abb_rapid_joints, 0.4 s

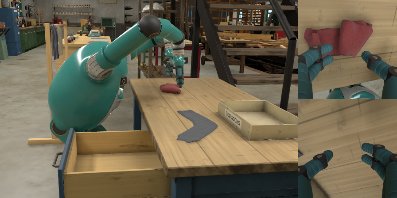R joints 156 60 -105 111 -64 73 163, 470 -74 923, 10 3 -99, -3 100 2, 51, tips 0 -35 145, 12 33 146, -12 33 146. L joints 123 89 -64 129 -66 84 -8, 406 178 928, 7 -21 -98, 18 -96 22, 51, tips 0 34 146, 12 -33 146, -12 -33 147. Torso joints 319. Base. Camera 484 -1645 1240, -11 96 -25, 99 12 2
T_ROB_R: MoveAbsJ [156.2,60.1,-105.2,111.1,-63.9,73.0,163.0], vmax, fine, tool0;
T_ROB_R: g_MoveTo 50.6;
T_ROB_R: Set_thumb [0.0,-34.5,145.5];
T_ROB_R: Set_index [11.5,32.9,146.4];
T_ROB_R: Set_middle [-11.5,33.3,146.3];
T_ROB_L: MoveAbsJ [123.0,89.2,-64.4,129.2,-65.6,84.4,-7.9], vmax, fine, tool0;
T_ROB_L: g_MoveTo 50.5;
T_ROB_L: Set_thumb [0.0,34.3,145.6];
T_ROB_L: Set_index [11.5,-33.4,146.4];
T_ROB_L: Set_middle [-11.5,-33.3,146.7];
Set_torso [319.2];
Set_base [0.0,0.0,0.0];

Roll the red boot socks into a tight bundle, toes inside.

T_ROB_R: MoveAbsJ [154.9,72.8,-102.4,120.9,-68.8,75.7,160.0], vmax, fine, tool0;
T_ROB_R: g_MoveTo 50.7;
T_ROB_R: Set_thumb [0.0,-34.2,145.4];
T_ROB_R: Set_index [11.5,32.5,146.5];
T_ROB_R: Set_middle [-11.5,33.4,146.2];
T_ROB_L: MoveAbsJ [128.1,74.4,-67.9,124.0,-67.9,98.1,-7.2], vmax, fine, tool0;
T_ROB_L: Set_thumb [0.0,34.6,145.6];
T_ROB_L: Set_index [11.5,-34.3,146.6];
T_ROB_L: Set_middle [-11.5,-34.0,146.9];
Set_base [-0.1,0.1,0.0];
